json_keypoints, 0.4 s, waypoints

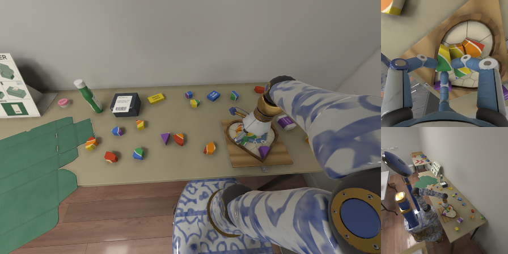R 296 -93 46, 3 5 -100, 44 -90 -3, 25, tips 0 -24 133, 19 11 133, -14 8 132. Base. Camera 13 146 535, 59 -4 -81, -6 -100 0
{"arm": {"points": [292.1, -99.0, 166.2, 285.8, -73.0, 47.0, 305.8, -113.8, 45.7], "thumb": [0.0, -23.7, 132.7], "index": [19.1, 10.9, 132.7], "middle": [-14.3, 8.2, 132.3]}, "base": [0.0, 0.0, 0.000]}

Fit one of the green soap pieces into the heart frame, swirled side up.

{"arm": {"points": [294.7, -99.7, 157.2, 291.2, -80.2, 37.8, 305.2, -108.7, 37.0], "thumb": [0.0, -18.6, 129.1], "index": [14.0, 5.5, 128.7], "middle": [-12.2, 7.1, 129.8]}, "base": [0.0, 0.1, 0.000]}
